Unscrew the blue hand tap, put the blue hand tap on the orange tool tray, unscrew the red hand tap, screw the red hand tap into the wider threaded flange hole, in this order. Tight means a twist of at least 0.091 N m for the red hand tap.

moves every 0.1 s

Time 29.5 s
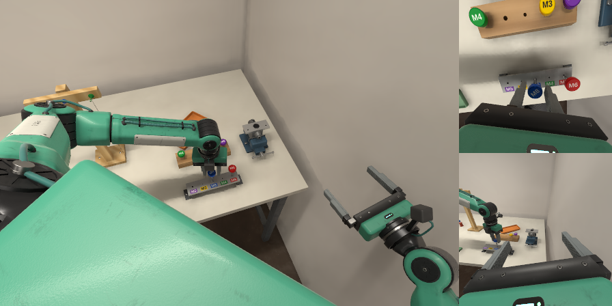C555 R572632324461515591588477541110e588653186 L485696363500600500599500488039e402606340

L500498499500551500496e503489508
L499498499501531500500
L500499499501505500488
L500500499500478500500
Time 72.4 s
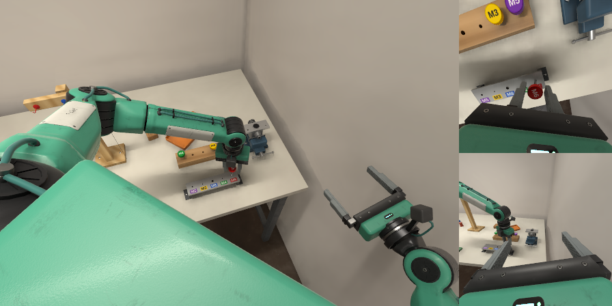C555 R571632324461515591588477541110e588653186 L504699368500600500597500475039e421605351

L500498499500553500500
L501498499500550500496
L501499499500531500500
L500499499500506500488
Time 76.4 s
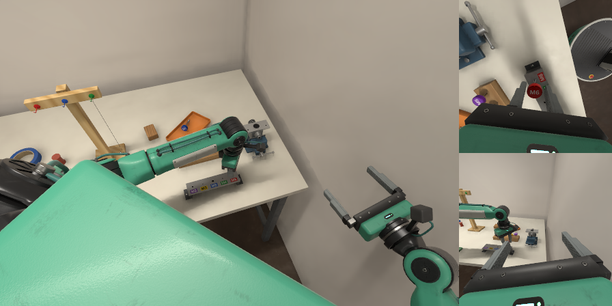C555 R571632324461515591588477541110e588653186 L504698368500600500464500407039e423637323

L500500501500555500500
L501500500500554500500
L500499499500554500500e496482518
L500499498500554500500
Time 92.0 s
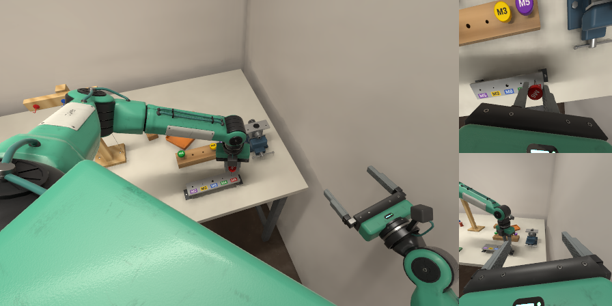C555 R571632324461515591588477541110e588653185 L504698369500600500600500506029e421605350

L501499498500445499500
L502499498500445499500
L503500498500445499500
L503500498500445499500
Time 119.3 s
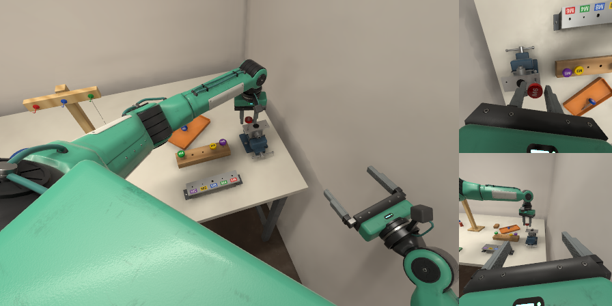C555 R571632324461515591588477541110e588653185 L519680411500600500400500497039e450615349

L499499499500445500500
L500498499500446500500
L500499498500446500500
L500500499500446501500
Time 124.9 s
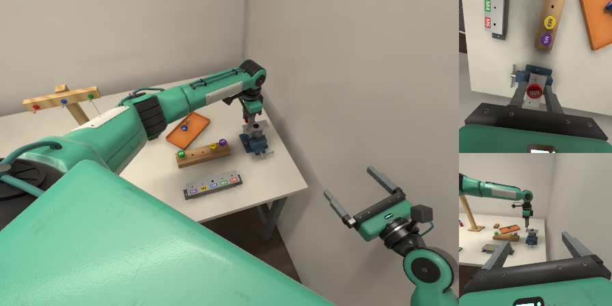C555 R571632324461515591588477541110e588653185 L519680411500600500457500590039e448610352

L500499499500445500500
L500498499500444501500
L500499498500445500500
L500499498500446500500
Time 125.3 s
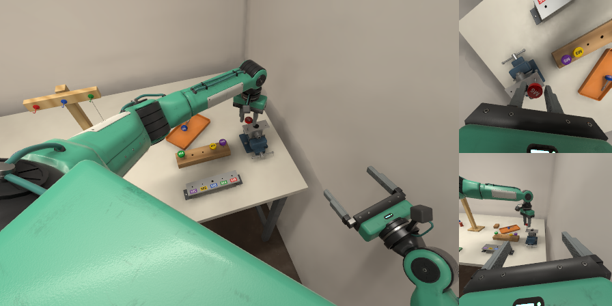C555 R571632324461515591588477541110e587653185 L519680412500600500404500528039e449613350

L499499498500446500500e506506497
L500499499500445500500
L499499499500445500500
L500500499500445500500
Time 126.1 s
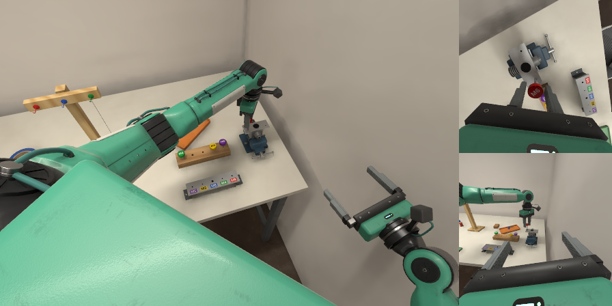C555 R571632324461515591588477541110e588653185 L519680411500600499481499402039e454620345

L499499499500445500500
L499499499500445501500e510506494
L500500498500449501496
L500499499500469500500
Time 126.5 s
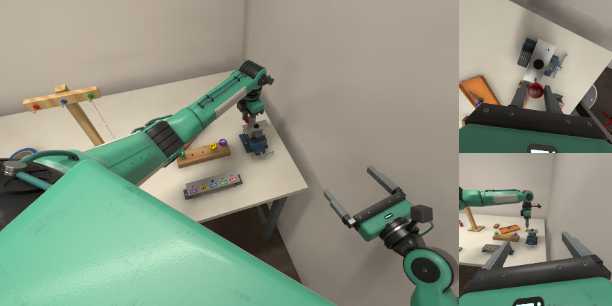C555 R571632324461515591588477541110e587653185 L519680411500600499555499416035e457624342

L500499499500494500486
L499499499501522500500
L499499499501544500500
L499499499500553500500e493489510
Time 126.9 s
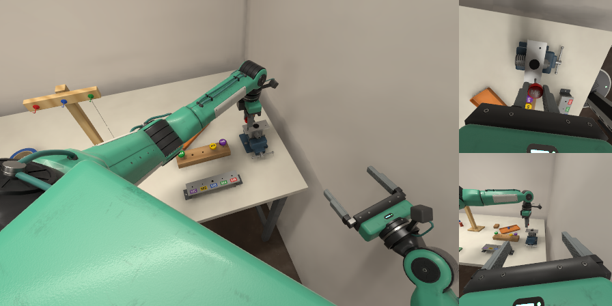C555 R571632324461515591588477541110e587653185 L519680412500600500517500401029e456623343

L499499499500555500500
L499498499500555500500
L499498499500555500500
L499498499500554499500
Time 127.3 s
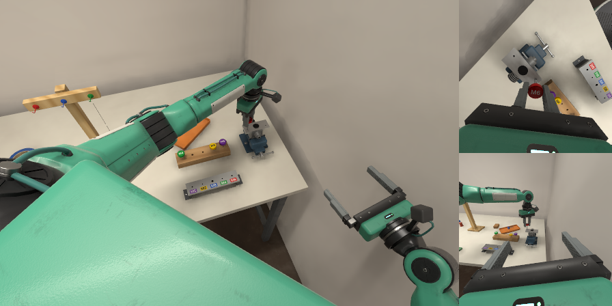C555 R571632324461515591588477541110e587653185 L519680411500600499447499415029e453619346

L499498499500555499500e496489508
L499498499501555500500
L499498499501555500500
L499498499500555500500
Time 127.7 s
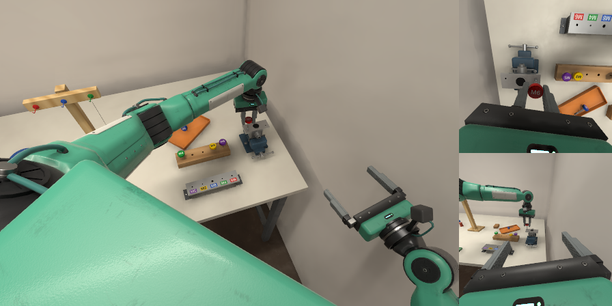C555 R571632324461515591588477541110e587653185 L519680411500600500400500493029e450616349

L499498499500555500500e498489507
L499498499500555500500
L499498499500555500500
L499498499500554500500
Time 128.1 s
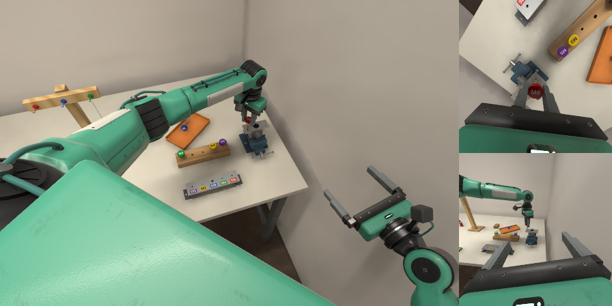C555 R571632324461515591588477541110e587653185 L519680411500600500428500569029e449612351

L499498499500555500500
L498498499500554500500
L498498499500555500500e500489506
L498497500500555499500
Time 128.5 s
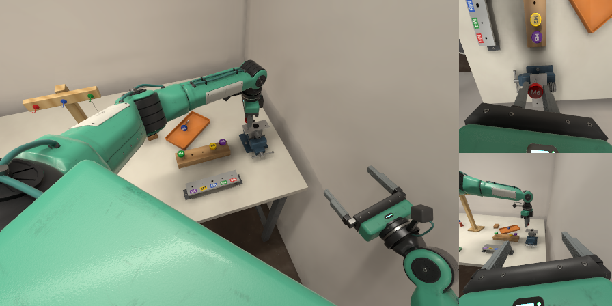C555 R571632324461515591588477541110e587654185 L519681411500600499502501600029e448608353

L498497500500554500500
L498497500501555500500
L498497500501554500500
L499497500501555500500
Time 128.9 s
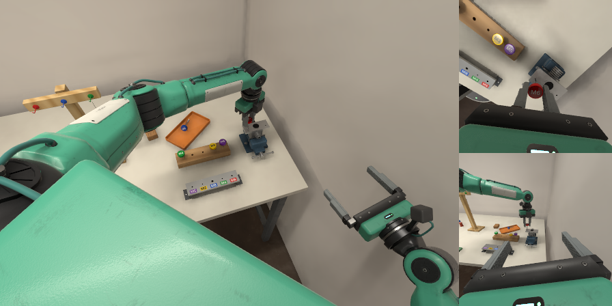C555 R571632324461515591588477541110e587653185 L519681411500600499576501565029e447606355

L499497500501554500500
L499497501501555500500e503491505
L499497501501555499500
L499497501501555499500
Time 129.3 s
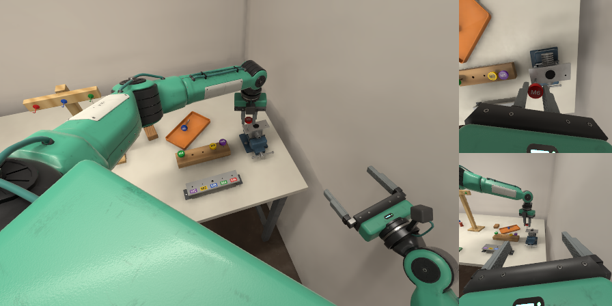C555 R571632324461515591588477541110e587653186 L519681411500600499599500488029e447603356

L499497501501551500500
L499497501501532500500
hold
L499497501500502500500
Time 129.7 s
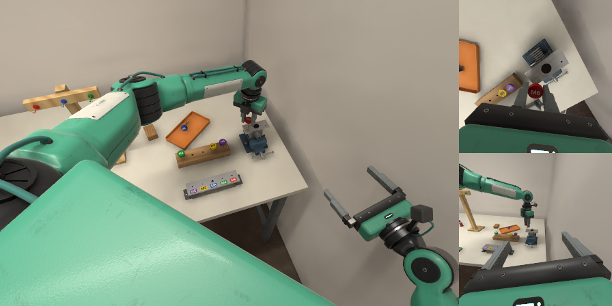C555 R571632324461515591588477541110e587653186 L519681411500600499587500451029e447602357

hold
hold
L499497501501476500510
L499497501501453500500e502502499
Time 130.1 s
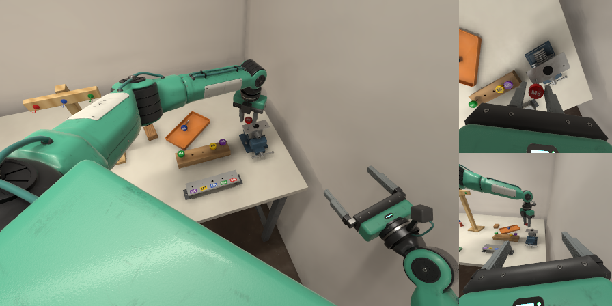C555 R571632324461515591588477541110e587653185 L519680412500600500596500473039e447602357

L500498499500445500500
L501499498500444500500
L501499498500444500500
L500499498500445500500
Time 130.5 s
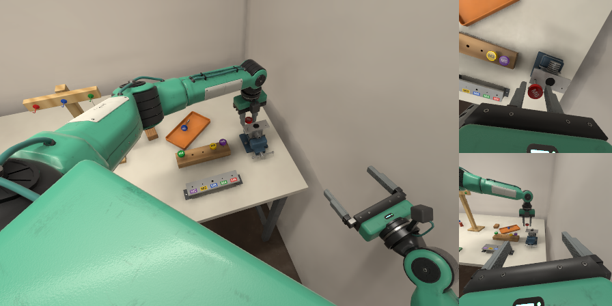C555 R571632324461515591588477541110e587653185 L519680412500600500584500554039e447604355

L500499498500446500500
L499499499500446500500e504504498
L499499499500445500500
L499499499500445500500
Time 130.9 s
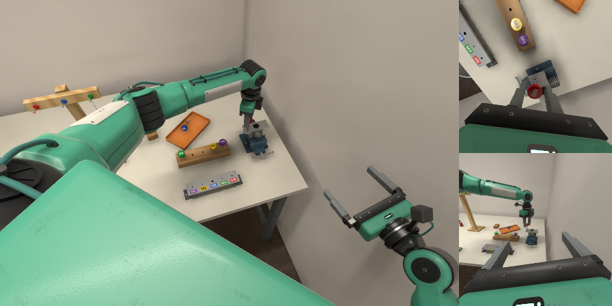C555 R571632324461515591588477541110e588653185 L519680411500600500517500599039e447607354

L500499498500445500500
L500499499500446500500
L500499499499446500500
L500499498499445500500e506505497
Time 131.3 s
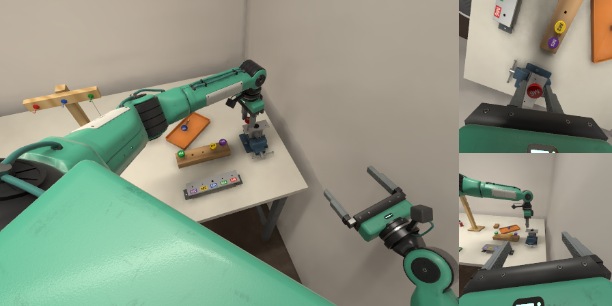C555 R571632324461515591588477541110e588653185 L519680412500600499439501579039e448611352

L500499498500445501500
L499499499500445501500
L499499499500445500500
L500499498500444500500
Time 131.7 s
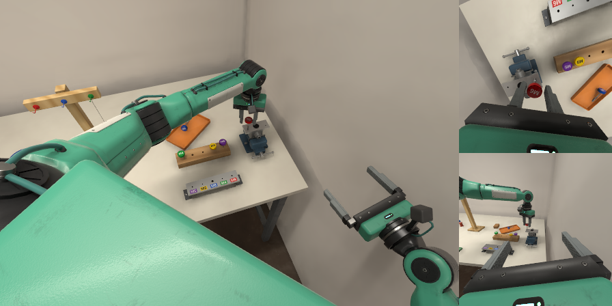C555 R571632324461515591588477541110e587653185 L519680412500600499400500507039e450614350

L500499498500445500500e506506496
L500500499500445500500
L500499499500446500500
L500499498500445500500
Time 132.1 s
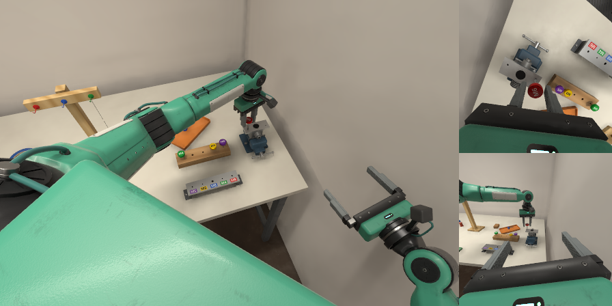C555 R571632324461515591588477541110e587653185 L519680411500600499427500431039e452618348

L500499498500446501500
L500499499500445501500e509506495
L500499499500446500500
L499499499500445500500
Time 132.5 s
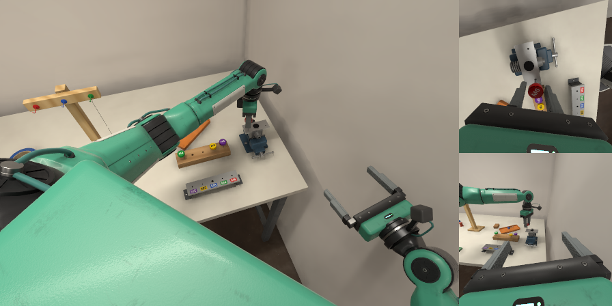C555 R571632324461515591588477541110e587653185 L519680412500600499503499400039e454621345

L499499498500446501500
L500499498500450501496
L500500499501469500500
L500499499501493500488
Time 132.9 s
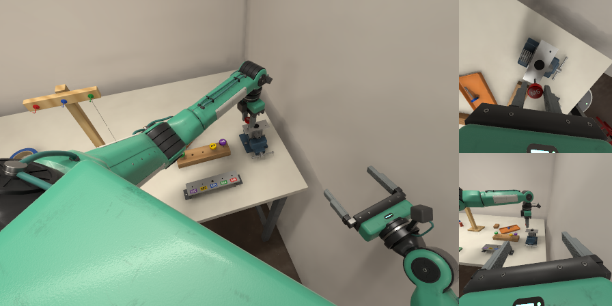C555 R571632324461515591588477541110e587653185 L519680411500600499557499418035e458625342

L499498499501522500500e496493507
L499498499500545500500
L499498499500554500500
L499498499500555500500
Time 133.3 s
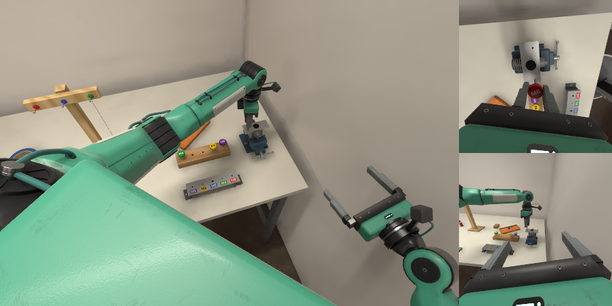C555 R571632324461515591588477541110e587653185 L519681411500600500506500400029e455622344

L499498499500555500500
L499498499500555500500e494488509
L499498499500554500500
L499498499500555500500
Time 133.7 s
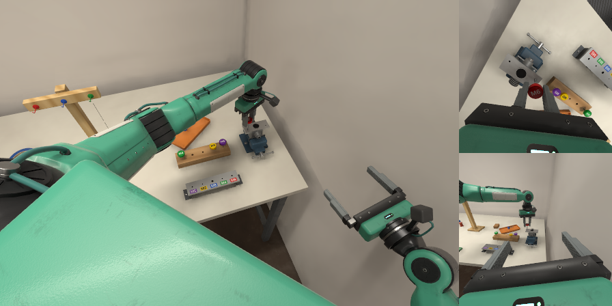C555 R571632324461515591588477541110e587653185 L519681411500600499423499436029e452618347

L499498499500554499500
L499498499501555499500
L499498499501555500500
L499498499500555500500e499488507
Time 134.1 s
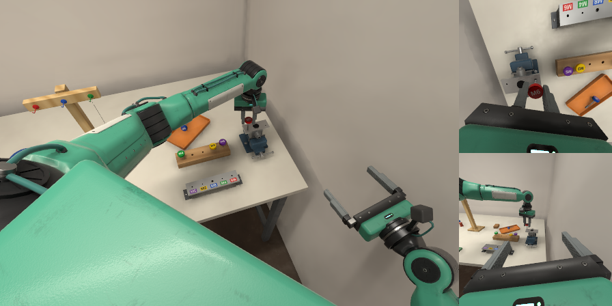C555 R571632324461515591588477541110e587653185 L519681411500600500401500514029e450615349

L499497499500555500500
L499497499500554500500
L499497499501555500500
L499497499501555500500
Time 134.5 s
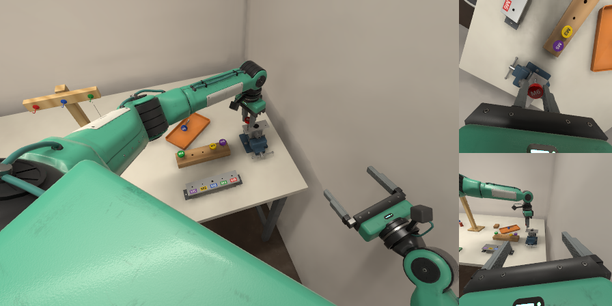C555 R571632324461515591588477541110e587653185 L519681411500600500444500583029e448611352

L498497499500555500500
L498497500500555500500e501490506
L499497500501555500500
L499497500501554500500
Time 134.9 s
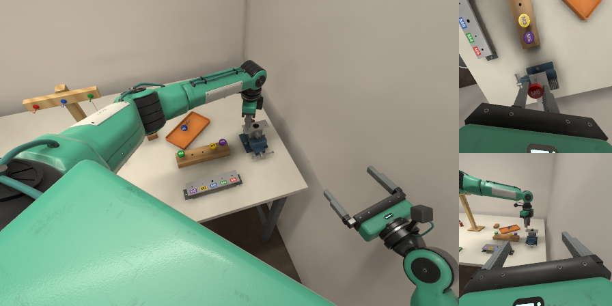C555 R571632324461515591588477541110e587653185 L519681411500600500524500597029e447608354

L499497500501554500500
L499497500501554500500
L499497500501554500500e502490505
L499497500501555500500
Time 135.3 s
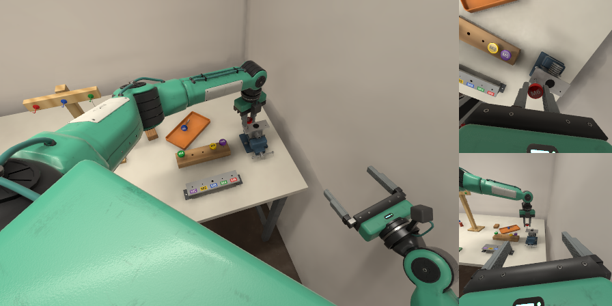C555 R571632324461515591588477541110e587654185 L519681411500600499587500549029e447605355

L499497500501556500500
L499497500500555500500
L499497500500555500500
L499497501501551499500
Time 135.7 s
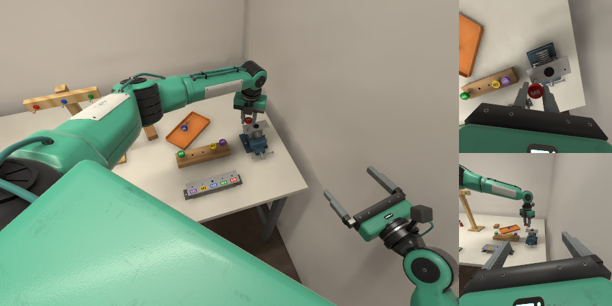C555 R571632324461515591588477541110e587653185 L519681411499600499597500477029e447602356

L499497501501531499500
hold
L499497500500502500500
hold
